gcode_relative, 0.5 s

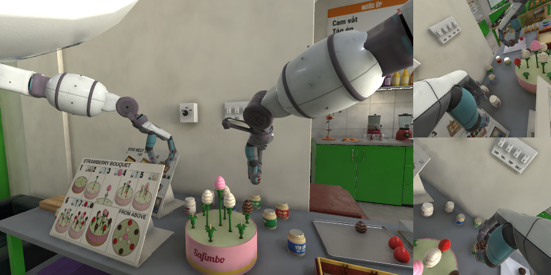R 712 -193 218, 1 1 -100, 99 11 1, 22, tips 21 36 153, 34 76 155, 9 81 154. L 718 188 248, 0 0 -100, -71 70 0, 30, tips 21 -33 153, 34 -84 155, 9 -84 155. Base. Camera 34 -296 417, 92 37 -9, 37 -93 -2

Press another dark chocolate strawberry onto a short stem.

T1 G91 G1 X-48.4 Y109.3 Z12.4 A0.2 B0.3 C-8.0 S7.5
T2 G91 G1 X0.0 Y0.0 Z0.0 A0.0 B0.0 C0.0 S30.7
